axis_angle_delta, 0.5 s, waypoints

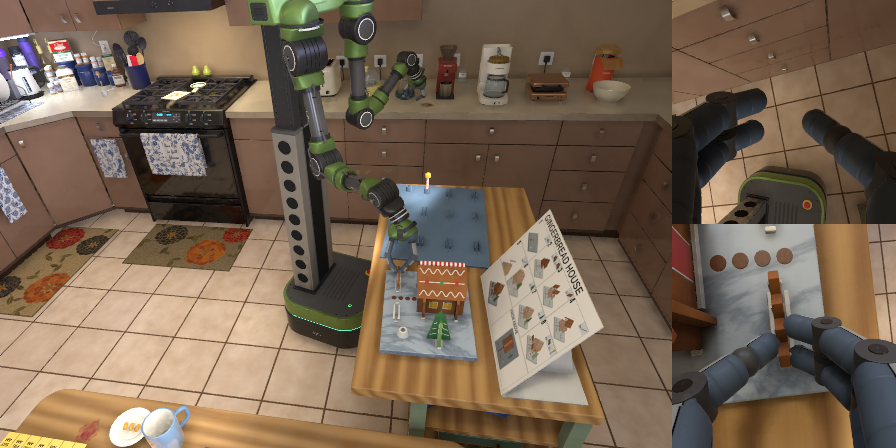R 531 -541 65, 8 -50 -86, -97 -26 6, 2, tips 0 -11 145, 12 8 147, -12 9 147. L 228 574 205, -26 48 -84, 95 -1 -30, 24, tips 0 21 145, 12 -20 147, -12 -20 146. Base. Camera 833 -1500 942, -38 72 -57, 90 43 -6

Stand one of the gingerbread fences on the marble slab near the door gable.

right position: 0.0 -0.1 -0.6; rotation: -0.18 -0.66 -0.73 1.5; gripper: 0.0; thumb: 0.0 0.7 -0.3; index: 0.0 -0.7 -0.2; middle: 0.0 -0.7 -0.2
left position: 0.0 0.0 0.0; gripper: 2.4; thumb: 0.0 0.1 0.0; index: 0.0 0.0 0.0; middle: 0.0 0.0 0.0
base: 0.0 0.0 0.0
